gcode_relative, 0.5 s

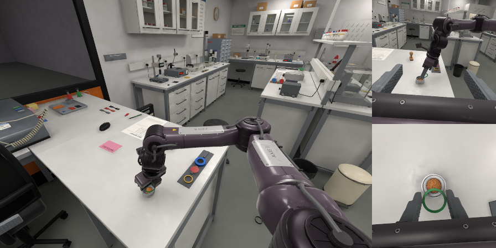R 534 -196 65, 31 3 -95, 12 -99 1, 43. L 415 101 277, 25 -97 -7, -97 -25 2, 110. Base. Camera 125 -56 604, 66 -55 -51, -64 -77 0

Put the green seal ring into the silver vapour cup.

T1 G91 G1 X1.8 Y1.0 Z-4.7 A0.2 B0.3 C0.7 S37.4
T2 G91 G1 X-0.1 Y-0.4 Z0.1
